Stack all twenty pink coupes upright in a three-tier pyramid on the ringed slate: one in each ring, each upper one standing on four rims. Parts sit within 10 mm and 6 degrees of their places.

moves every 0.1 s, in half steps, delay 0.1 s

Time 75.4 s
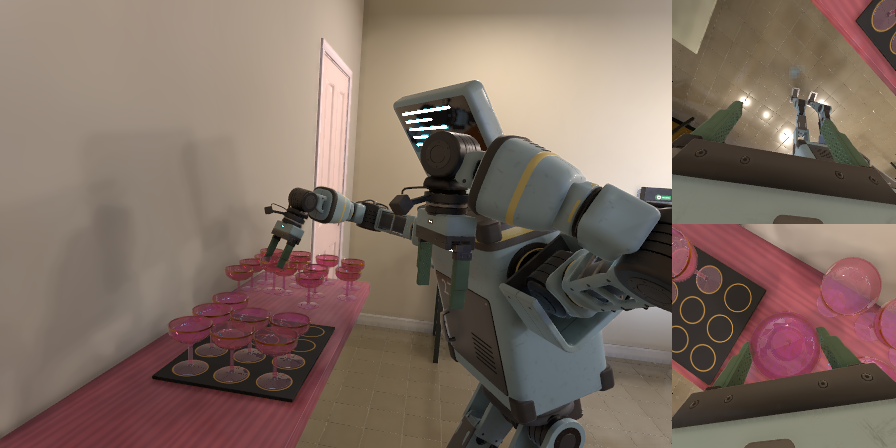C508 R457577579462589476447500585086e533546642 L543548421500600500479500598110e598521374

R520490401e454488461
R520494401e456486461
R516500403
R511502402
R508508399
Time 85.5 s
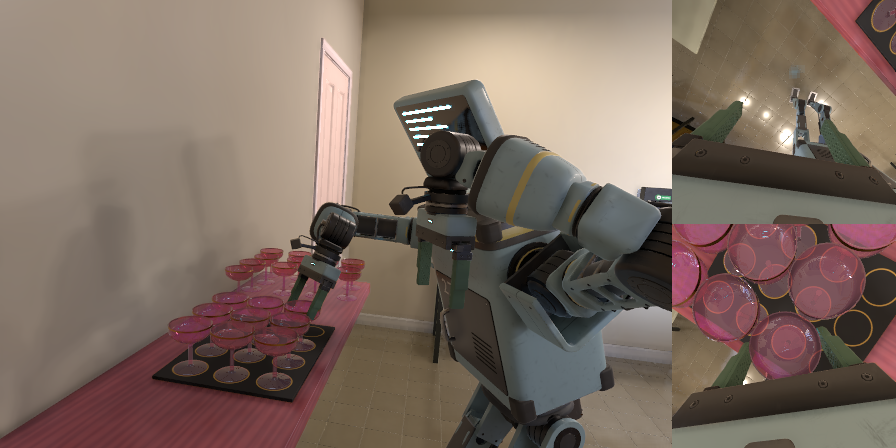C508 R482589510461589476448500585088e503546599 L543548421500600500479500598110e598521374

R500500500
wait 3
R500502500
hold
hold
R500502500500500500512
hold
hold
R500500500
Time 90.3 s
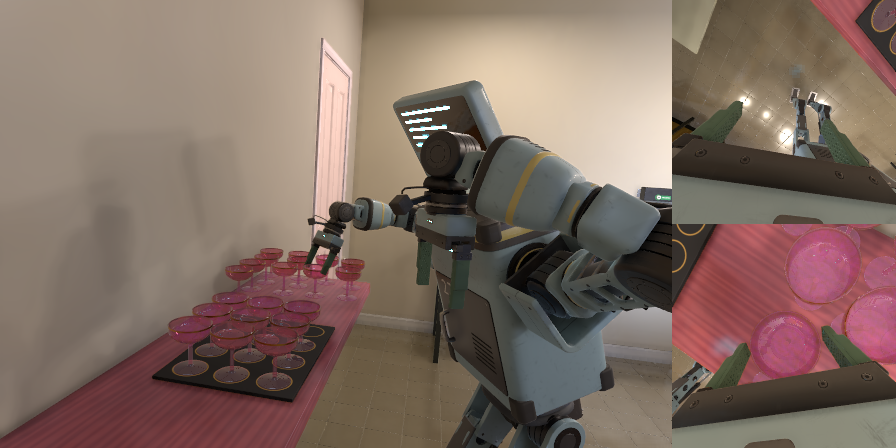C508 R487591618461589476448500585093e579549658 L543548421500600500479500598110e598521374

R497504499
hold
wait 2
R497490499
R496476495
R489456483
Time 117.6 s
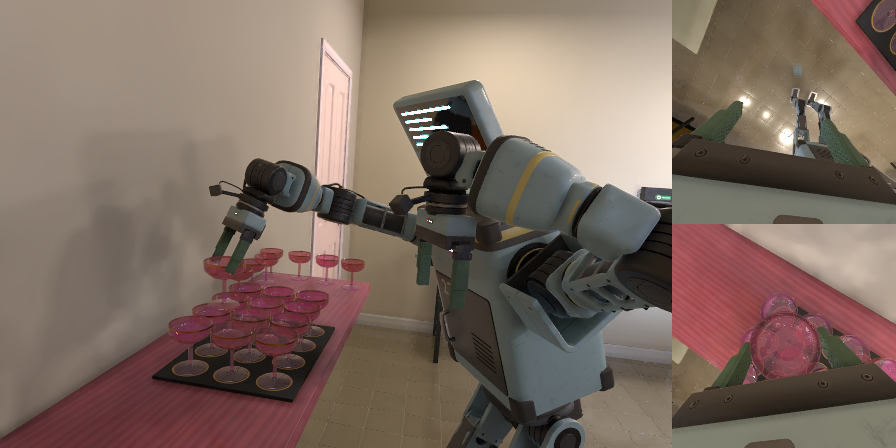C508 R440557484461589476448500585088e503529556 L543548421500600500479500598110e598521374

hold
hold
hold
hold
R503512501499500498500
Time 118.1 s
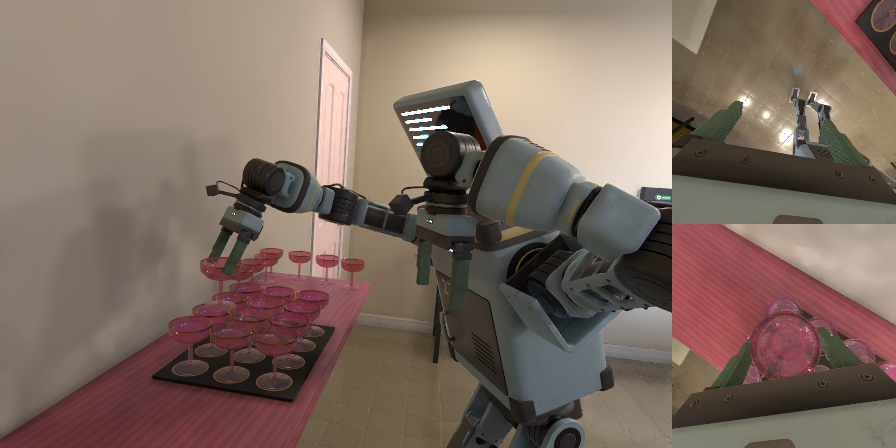C508 R439557483461589476448500585088e504529556 L543548421500600500479500598110e598521374

R503524503
R503528503499500498500
R503522501
R501514502
R500508500
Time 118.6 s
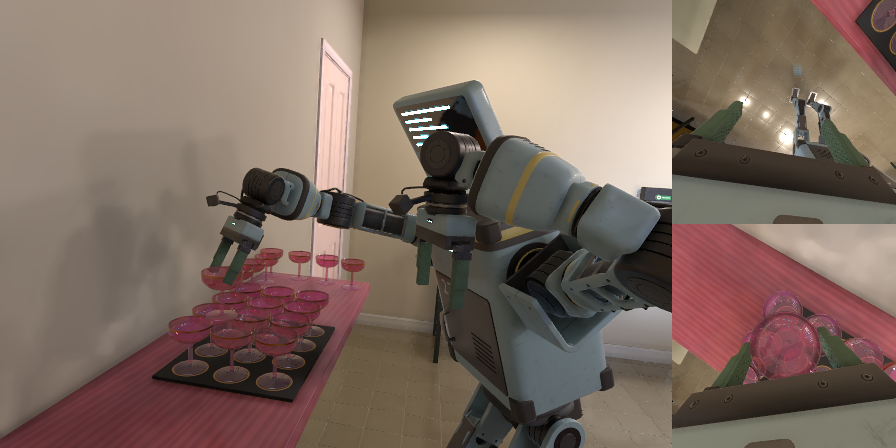C508 R440563483462589476448501585088e502533558 L543548421500600500479500598110e598521374

R500504500
hold
hold
R500502500500500500513
hold
hold
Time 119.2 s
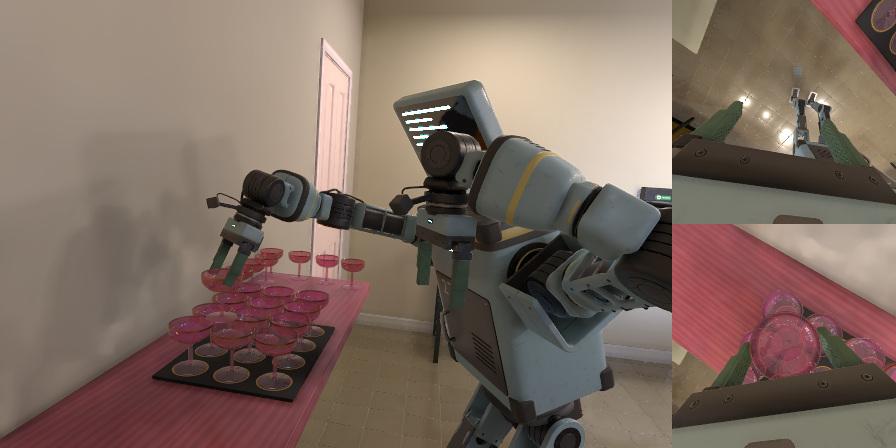C508 R440563483462589475448501585101e502533558 L543548421500600500479500598110e598521374

hold
R503492503
R508482505e502484510
R514472516
R520462531
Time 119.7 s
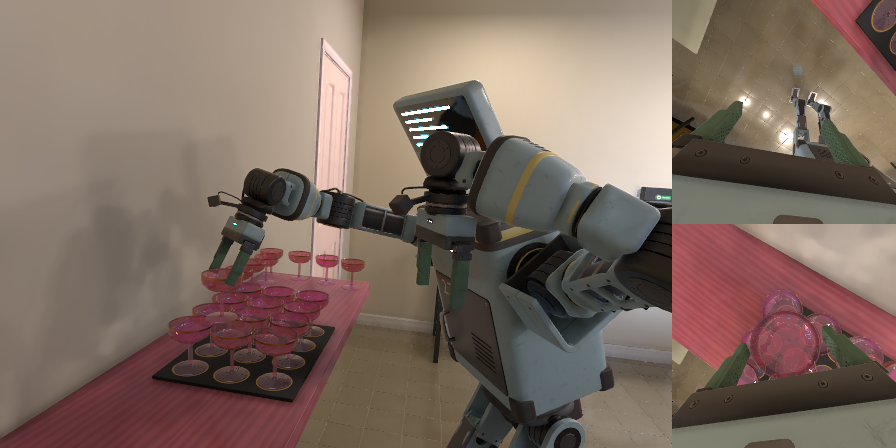C508 R441561484462589475447501585101e502531561 L543548421500600500479500598110e598521374

R519464553
R514478574
R507496591499502498500
R500510600499504498500e501508596
R494518602500506500500e507510595
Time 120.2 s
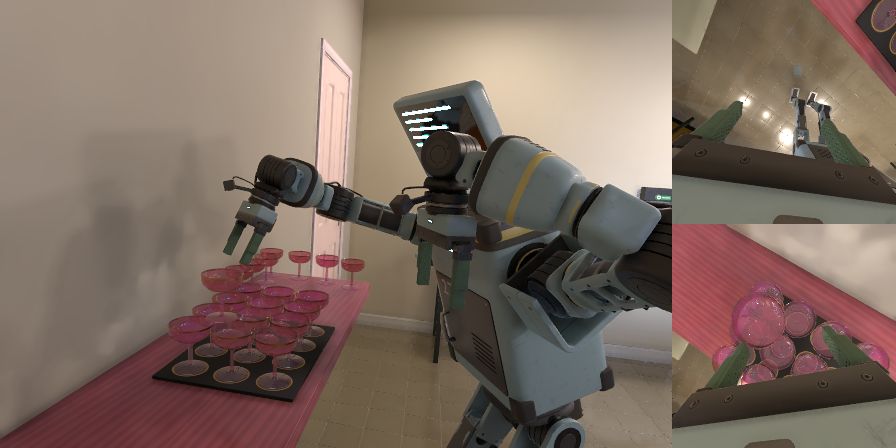C508 R445555503462589476448501586101e501530583 L543548421500600500479500598110e598521374

R491522603500508500500e511516590
R488526602502508499500e515520582
R484528604502508499500e516522575
R482530602502508499500e523520575
R482528602500508500500
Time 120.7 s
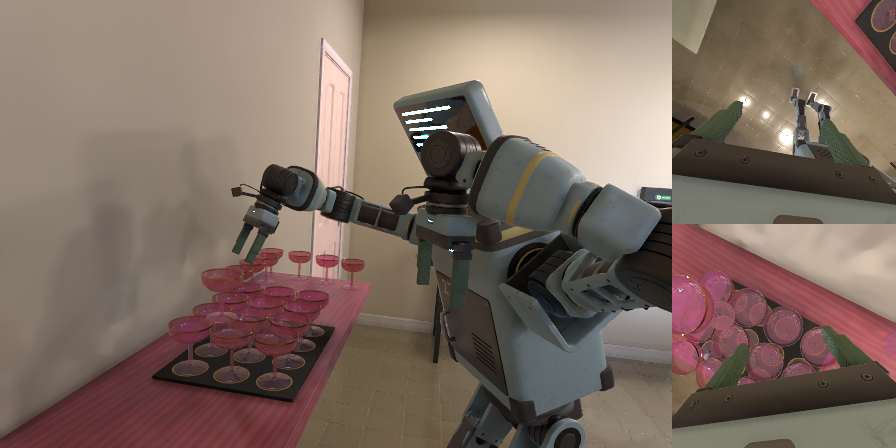C508 R442562532460589479455501589101e506535606 L543548421500600500479500598110e598521374

R483528600500510500500
R483528600502510499500
R480526599500508500500
R479528601500508500500
R479528601500508500500e532512548
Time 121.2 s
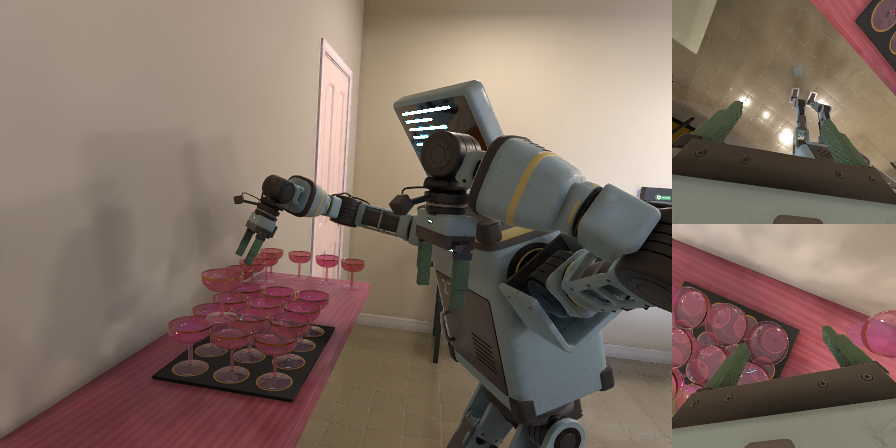C508 R437570560458589482462501593101e514542622 L543548421500600500479500598110e598521374

R479528601502506499500e533510543
R479528601500504500500e529512538
R480530599500504500500
R482528596
R483524589
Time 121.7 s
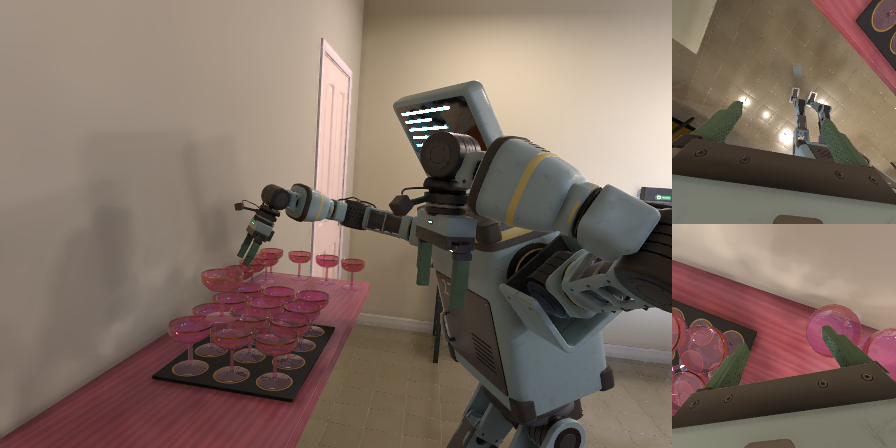C508 R432578588457589485467500594101e522545632 L543548421500600500479500598110e598521374

R487518569
R490512544
R496506525
R499504509
hold
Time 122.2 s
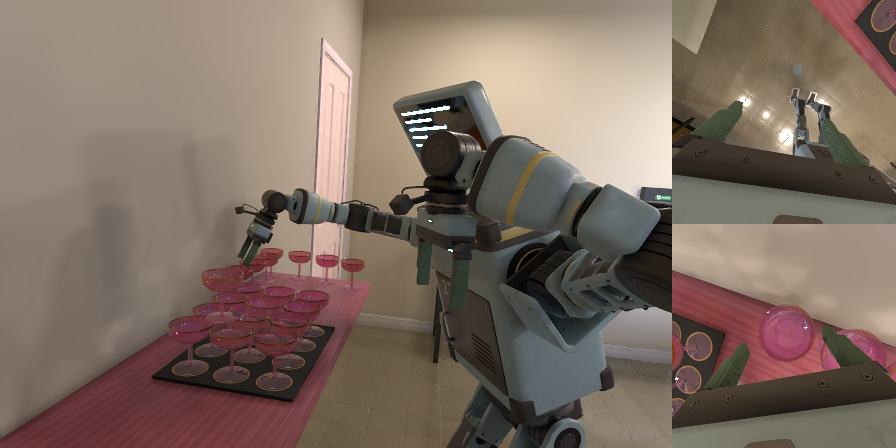C508 R430582602457589485467500594101e524547635 L543548421500600500479500598110e598521374

hold
hold
hold
R492514496
R483530495
R481538494
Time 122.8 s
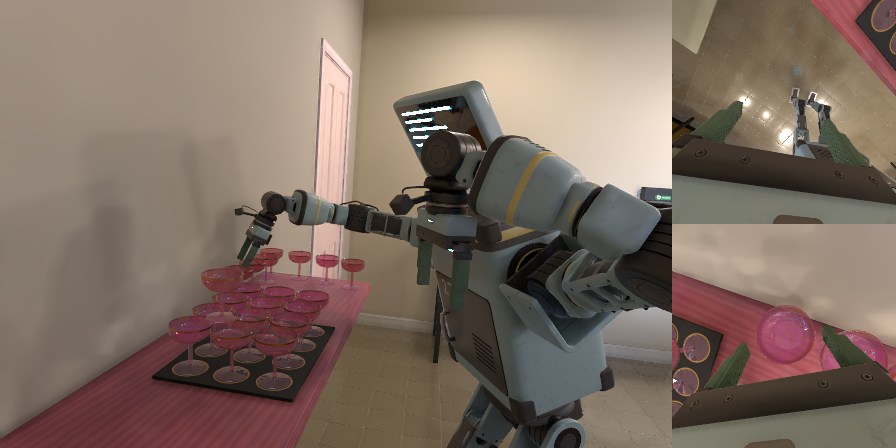C508 R428585602457589485467500594101e523548634 L543548421500600500479500598110e598521374

R483532495
R490524495
R493514498500500500480
R497508499e499494498
hold
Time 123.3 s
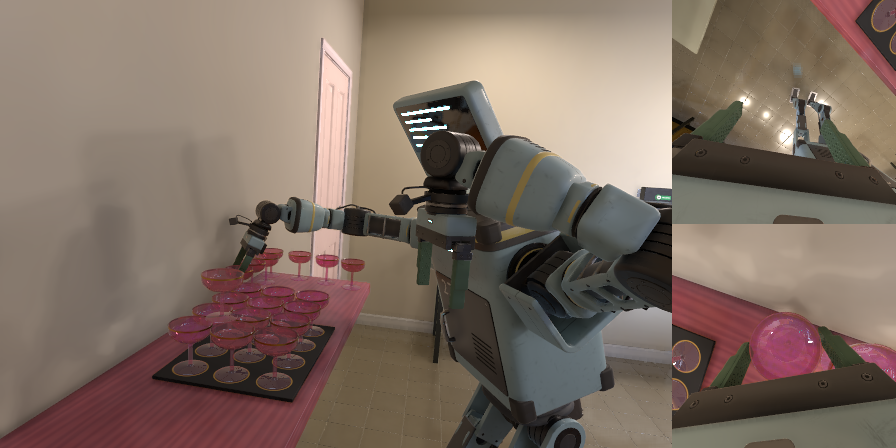C508 R425590601457589485467500594089e521549632 L543548421499600500479500598110e598521374

hold
hold
R500504500500500500493
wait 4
R499490498
R502476493
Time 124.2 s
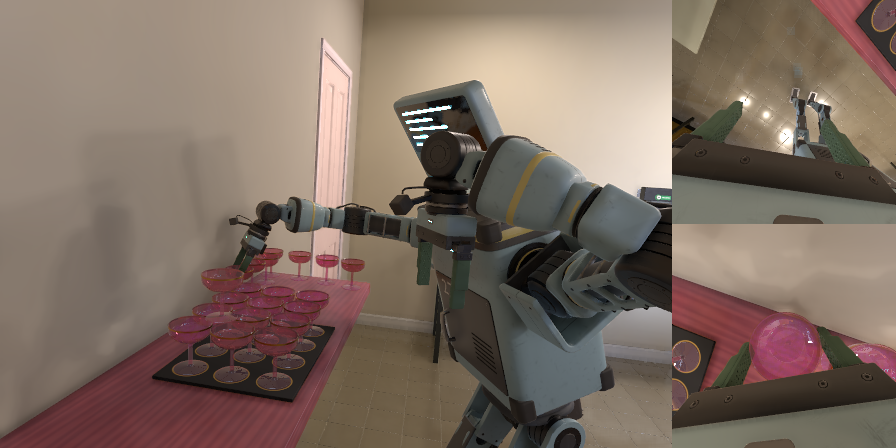C508 R425590601457589485467500594088e521549632 L543548421500600500479500598110e598521374

R507450478
R518432462
R527426446
R531428432500498500500
R532434425
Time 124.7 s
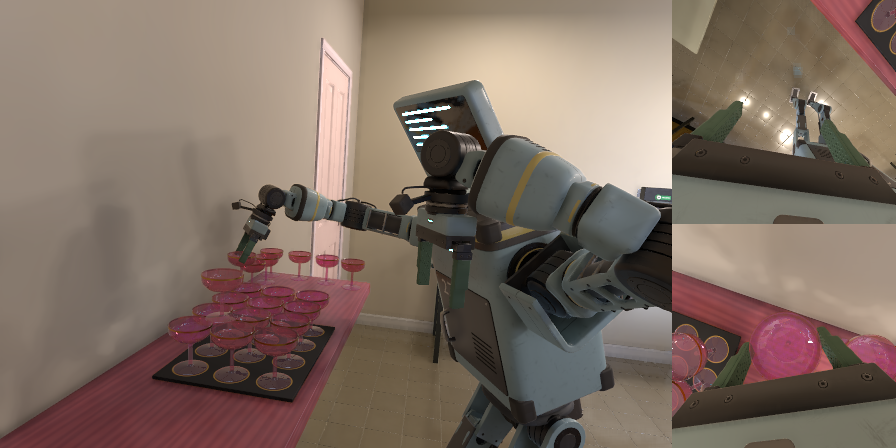C508 R429575591457589485467500594088e520545631 L543548421499600500479500598110e598521374

R535440419500496500500e487472481
R538444416500494500500e486470478
R539448414500494500500e484472474
R538456410500492500500e480476467
R537468408499492498500e478478463
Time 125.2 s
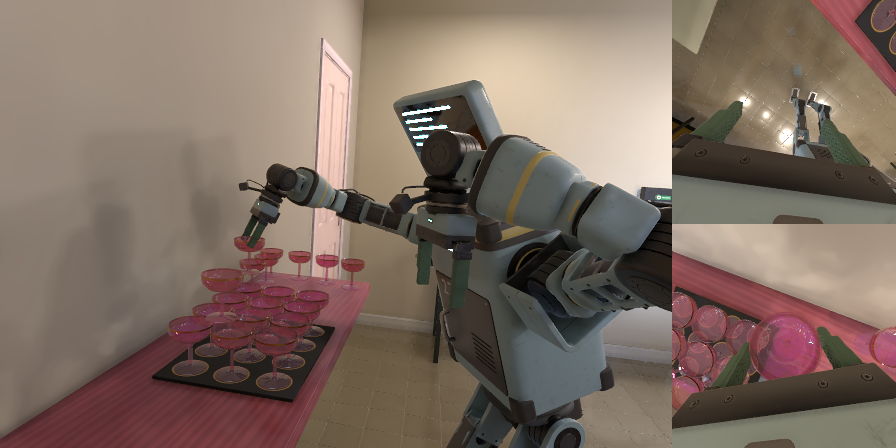C508 R440558565458589483462500592088e516536623 L543548421500600500479500598110e598521374

R537474404500492500500
R539482403500492500500
R539490401500492500500
R539492401500490500500
R539494401500490500500e478484446
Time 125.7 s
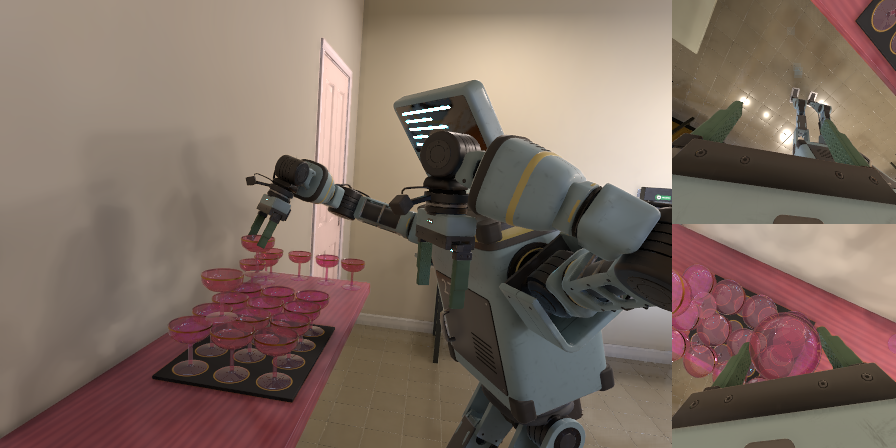C508 R451554538460589480455500589088e509532610 L543548421500600500479500598110e598521374

R539496401498492501500e481478443
R539496401498494501500
R538496399500494500500
R533502399500494500500
R529502398500494500500
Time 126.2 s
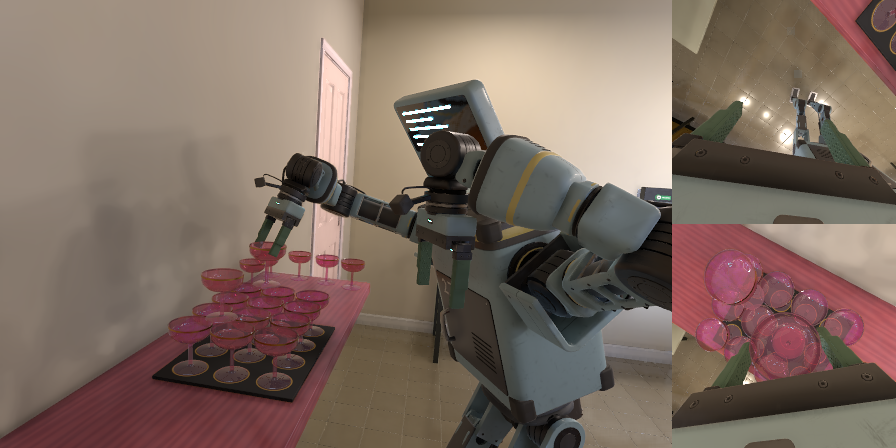C508 R461553509461589477449500586088e503528591 L543548421500600500479500598110e598521374

R525506398e491486412
R518508398
R510510405
R504512416
R498512441
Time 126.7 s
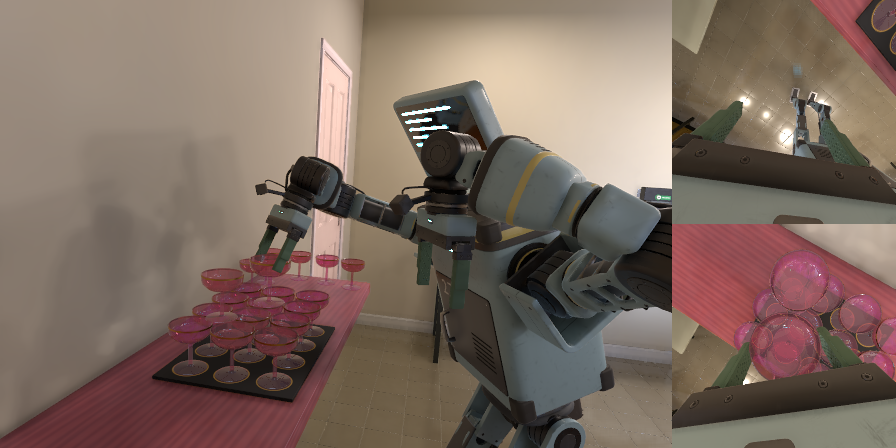C508 R464556482462589477448500585088e502527567 L543548421499600500479500598110e598521374

R498506465
R499502485
hold
hold
hold
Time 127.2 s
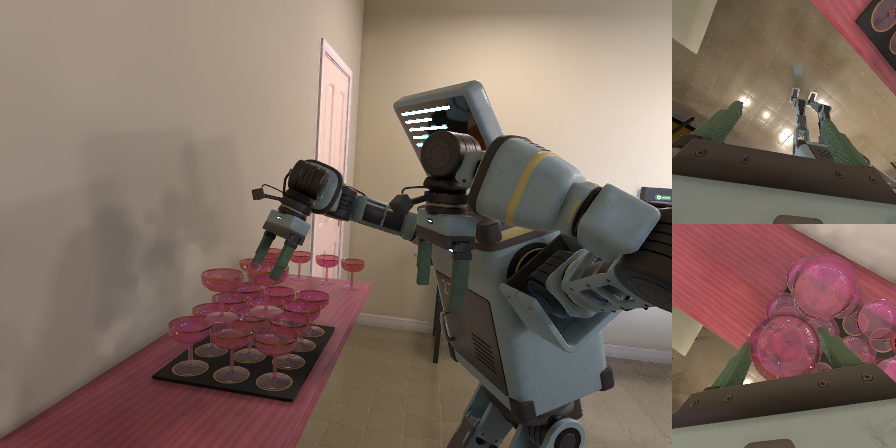C508 R464557478461589476448500585088e503527562 L543548421500600500479500598110e598521374

hold
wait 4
R496512501
R492524501
R494528500
R498522501
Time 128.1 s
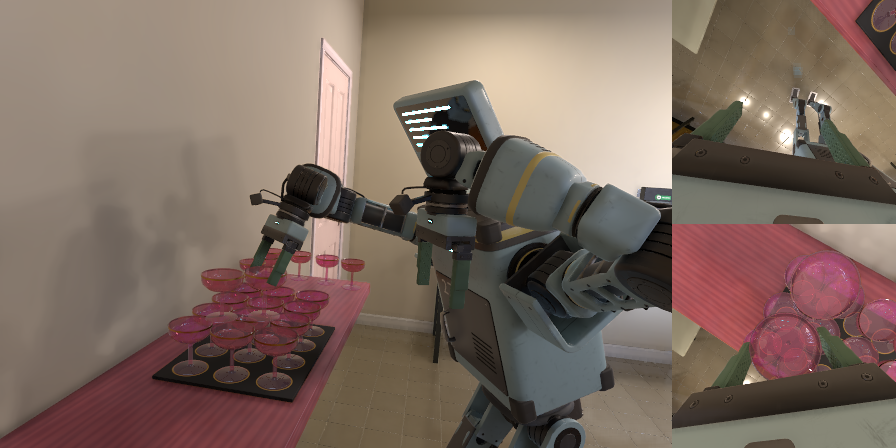C508 R463561478462589476448500585088e502530563 L543548421500600500479500598110e598521374

R500516500
R500510500
hold
hold
R500502500500500500513
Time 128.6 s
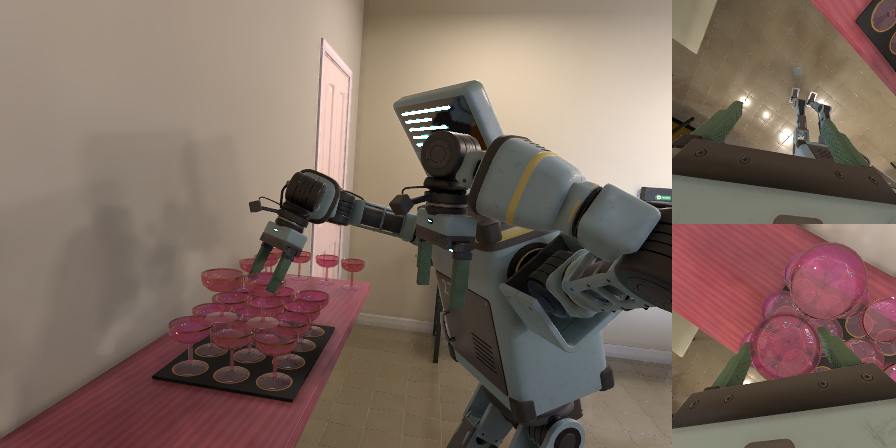C508 R463563478461589476448500585088e502531563 L543548421499600500479500598110e598521374

hold
hold
hold
R503494501
R506484506e503484508
R512470515
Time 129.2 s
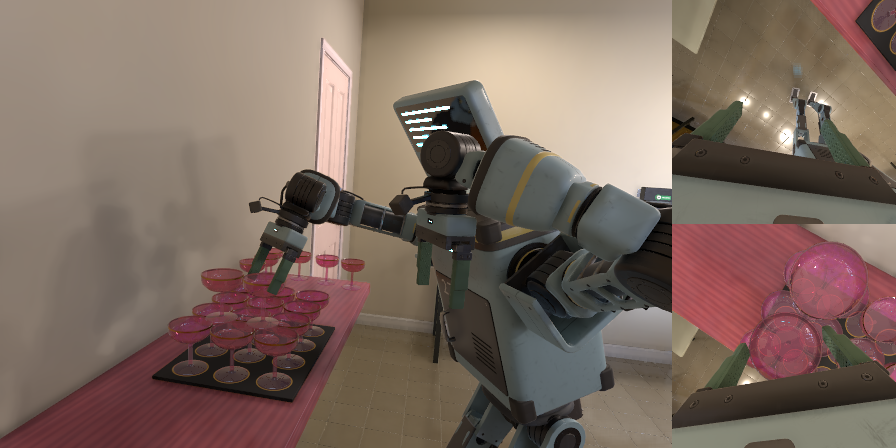C508 R463563478461589476448500585101e502530564 L543548421500600500479500598110e598521374

R517458528
R513460548
R506474568
R495490585
R485500595e503508590
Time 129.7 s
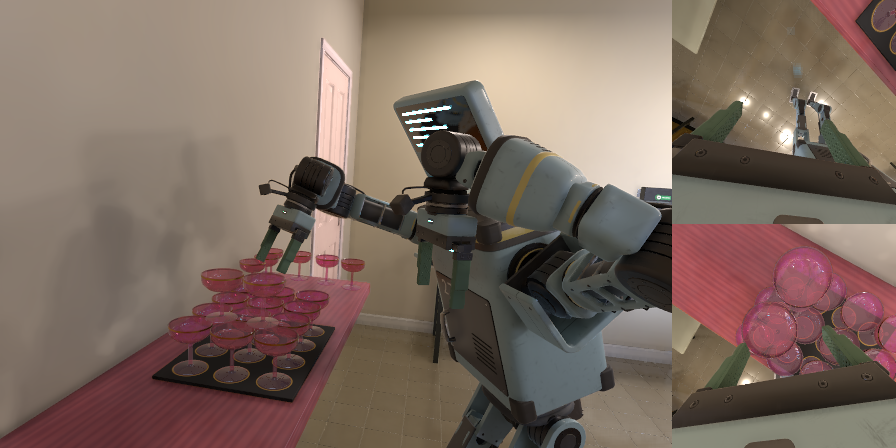C508 R466554491461589476448500585101e502527579 L543548421499600500479500598110e598521374

R479508601500502500500e508510593
R478512604500504500500e512516591
R477516602502504499500e516518586
R475518602501504497500e522518584
R475516601499506498500
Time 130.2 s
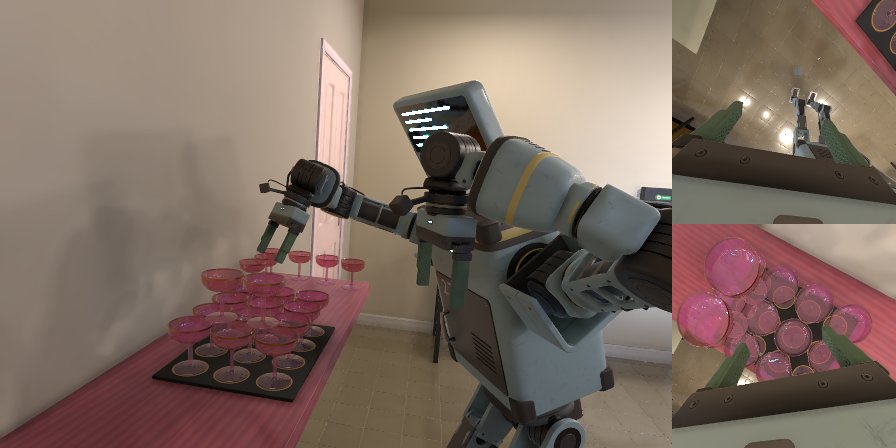C508 R461557519460589477450500586101e506531603 L543548421500600500479500598110e598521374

R477522600500506500500
R477522600502506499500
R477522600502506499500
R477522600500506500500
R477522600500506500500e538516558
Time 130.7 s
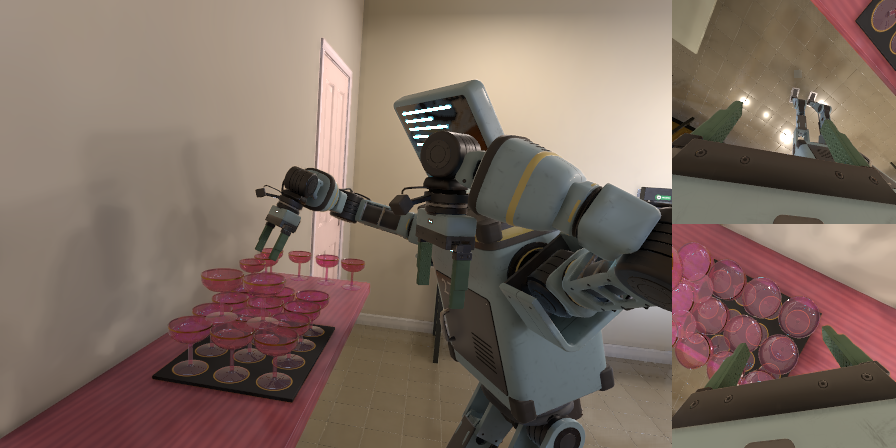C508 R454563547460589479455500589101e515538623 L543548421500600500479500598110e598521374

R475522601500506500500e538514552
R475522601500506500500e539518550
R475522601500506500500e540516545
R477524600500506500500e538514540
R476524598500504500500e533512533
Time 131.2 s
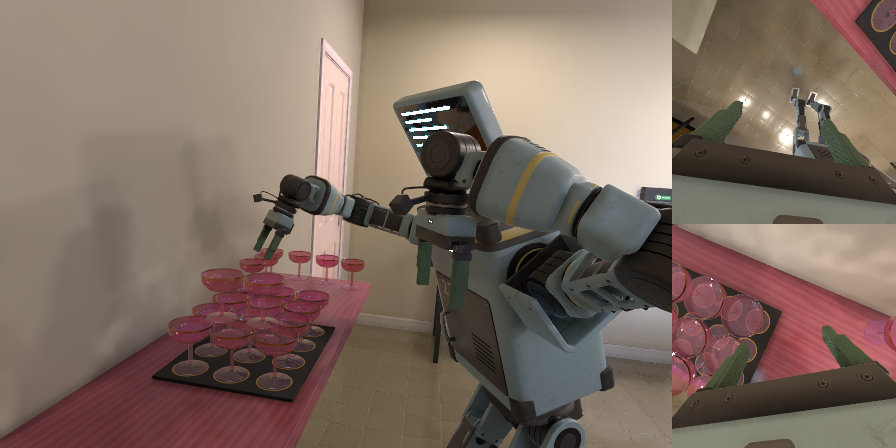C508 R448569576458589481460500592101e526542636 L543548421499600500479500598110e598521374

R475526601502504499500
R475522601500504500500
R476522598
R477524600500502500500
R475524601
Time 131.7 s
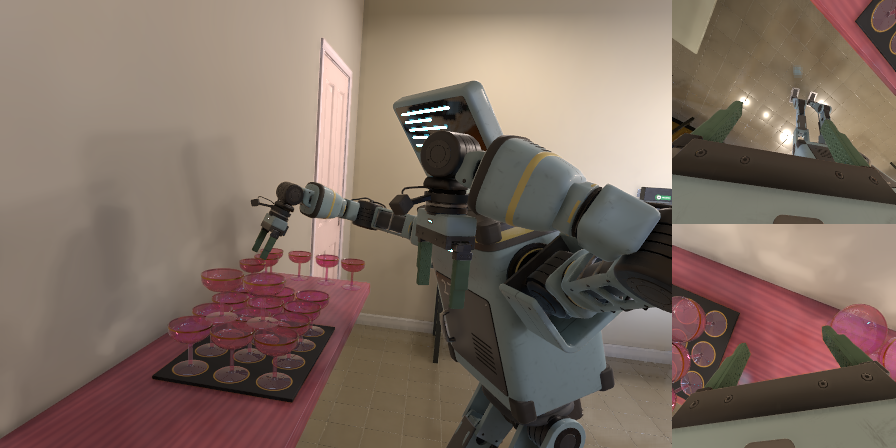C508 R441576604458589483462500593101e533546642 L543548421499600500479500598110e598521374

R476522594
R479520584e508500504
R483514566
R488510545
R494508524
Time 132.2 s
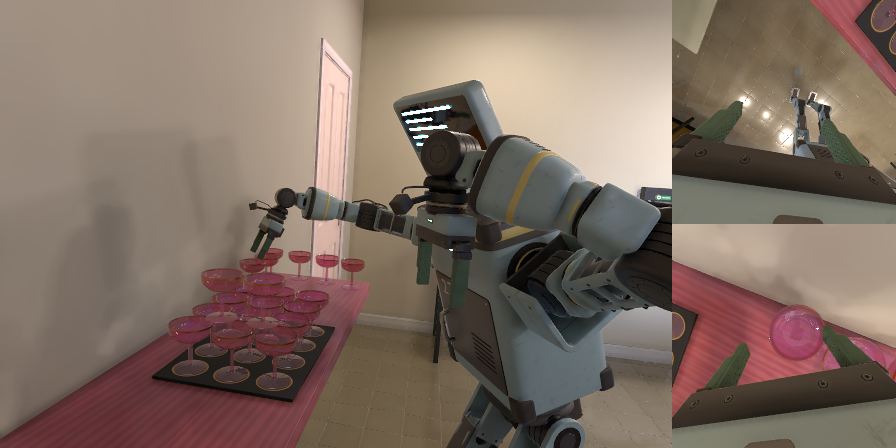C508 R436581626458589483463500593101e534547643 L543548421499600500479500598110e598521374

R497502510
hold
hold
hold
hold
R492516496
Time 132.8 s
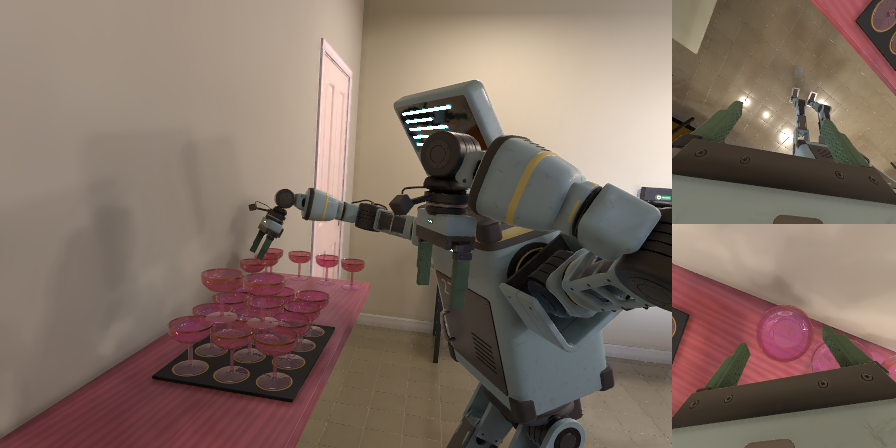C508 R436582628458589483463500593101e534547643 L543548421500600500479500598110e598521374

R487530494
R485536493
R485532495
R488524496
R493514498500500500480
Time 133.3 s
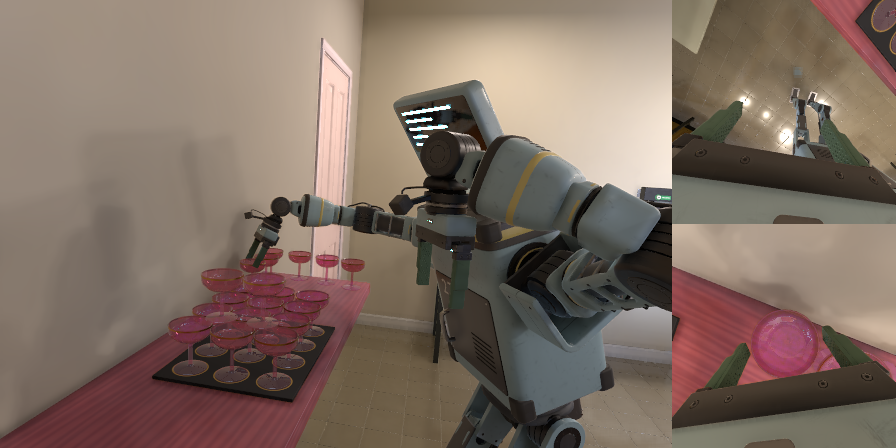C508 R432590627458589483463500593101e531549641 L543548421500600500479500598110e598521374

R497508499
R499504498
hold
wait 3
R499490498
R500474494
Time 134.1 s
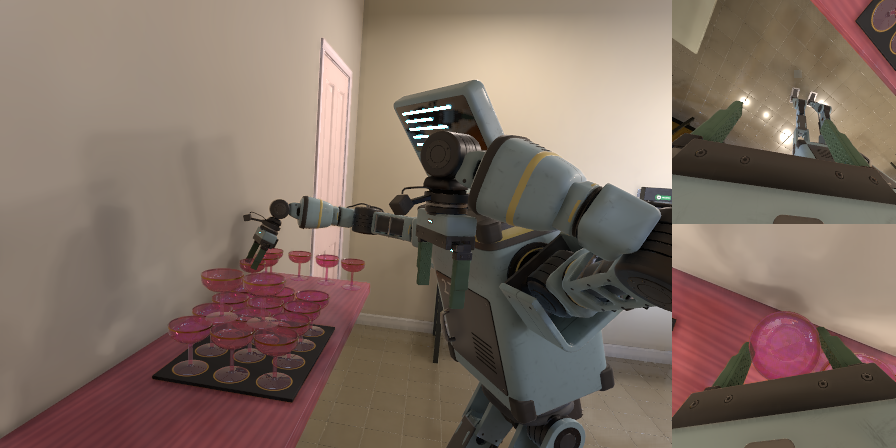C508 R432591627458589483463500593087e530549640 L543548421500600500479500598110e598521374

R502450476
R508436457
R510434435e494476494
R513440419500498500500e490476491
R514450410e487480488
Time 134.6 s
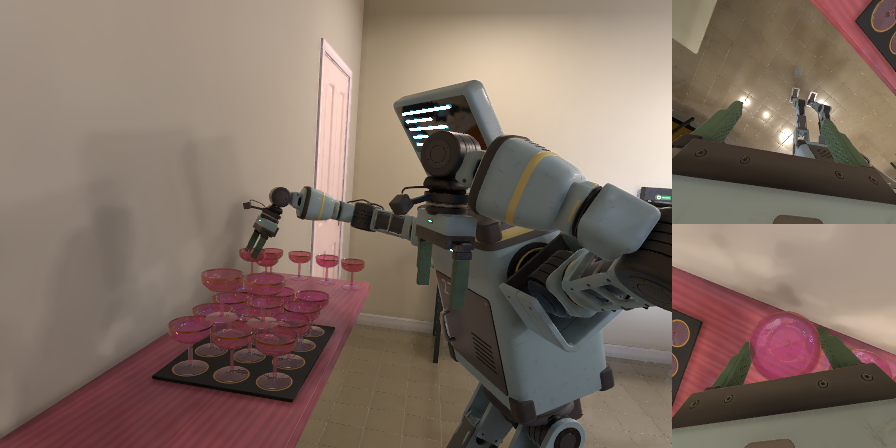C508 R433576615458589483463500593087e529544639 L543548421500600500479500598110e598521374

R515458405500496500500
R515460401500494500500
R516462403500494500500
R516466403500494500500
R515468401500492500500
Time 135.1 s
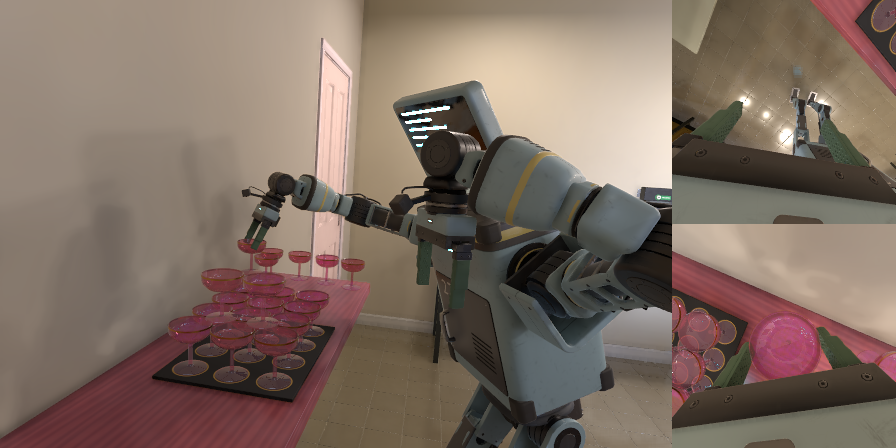C508 R437565589459589481459500591087e522540632 L543548421500600500479500598110e598521374

R515468399500492500500e469480460
R515470399500492500500e470476458
R514478397500492500500e468478452
R511488396498494501500e466484448
R509490397498494501500e467486444
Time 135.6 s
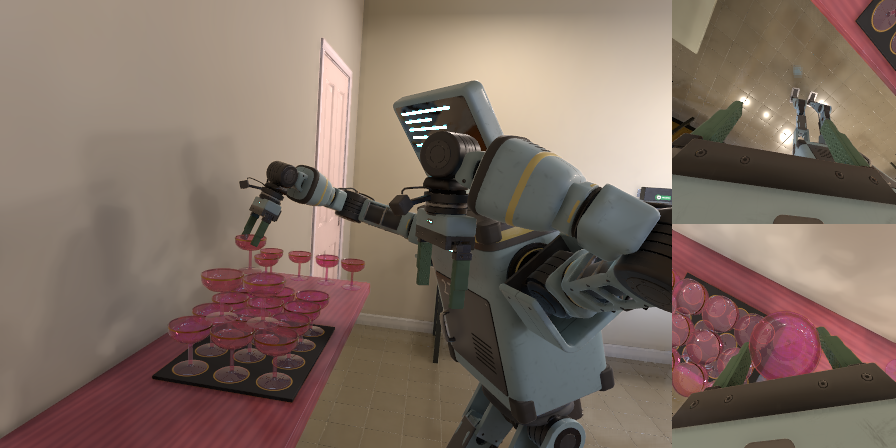C508 R441558560460589479452500588087e513535620 L543548421500600500479500598110e598521374

R511496396500494500500e467488438
R511496394500494500500e470488434
R511498394e474488433
R511500396500496500500e473492427
R511498396e479488425
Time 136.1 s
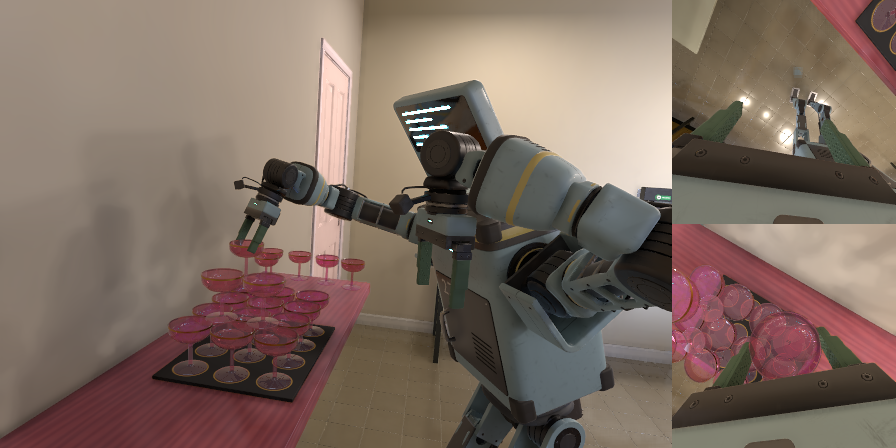C508 R443557531461589477448500586087e505532601 L543548421500600500479500598110e598521374

R510498405
R509498418
R506500440
R504500464
R501498485
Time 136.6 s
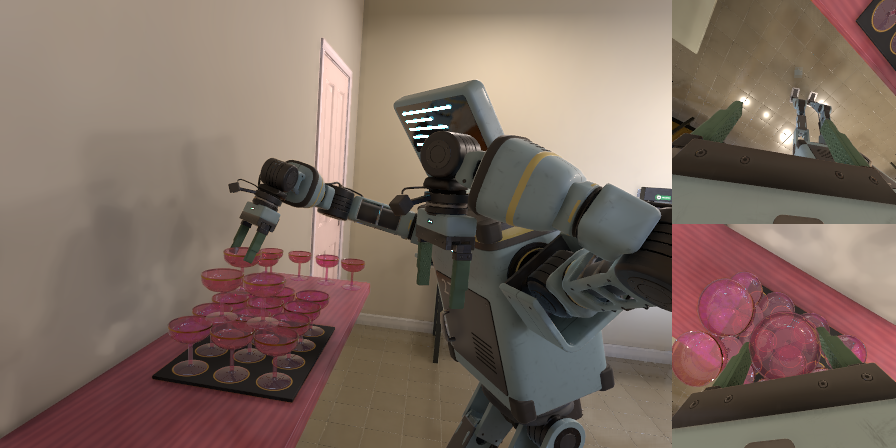C508 R445556509462589476447500585087e502530585 L543548421500600500479500598110e598521374

hold
hold
hold
hold
R501514497
R502526495
